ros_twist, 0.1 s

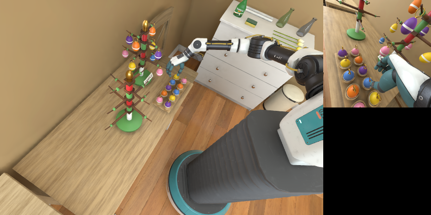R 369 -541 114, 3 22 -97, 98 18 7, 39, tips 15 20 125, 21 73 127, 4 74 126, -13 73 123, -29 74 110. Base. Camera 587 203 904, -14 -52 -84, -99 1 16

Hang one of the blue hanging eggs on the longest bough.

twist: {linear: {x: -0.008, y: -0.020, z: -0.011}, angular: {x: 0.00, y: 0.03, z: 0.12}}
gripper: {position: 0.049}
thumb: {thumb_x: 0.000, thumb_y: 0.000, thumb_z: 0.000}
index: {index_x: 0.000, index_y: 0.000, index_z: 0.000}
middle: {middle_x: 0.000, middle_y: 0.000, middle_z: 0.000}
ring: {ring_x: 0.000, ring_y: 0.028, ring_z: 0.000}
little: {little_x: 0.003, little_y: 0.021, little_z: -0.004}
cmd_vel: {linear: {x: 0.000, y: 0.000}, angular: {z: 0.00}}
